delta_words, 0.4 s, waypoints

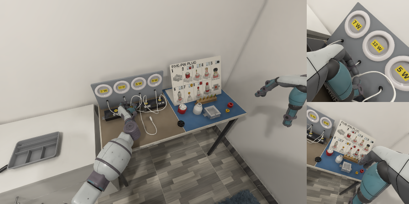R 442 367 334, 0 100 0, -9 0 100, 119, tips 21 -14 152, 30 130 154, 6 130 155. L -156 686 652, 32 24 92, 95 0 -33, 0, tips 24 -45 133, 27 -70 135, 9 -56 78. Base. Head -5 46. Camera 749, 0 72 69, 100 0 0

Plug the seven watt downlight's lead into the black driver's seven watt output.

R right 0 L left 2 down 6 away 5 tipaway 0 open 1t501495498i501506497m500501501 B500500500 E499500
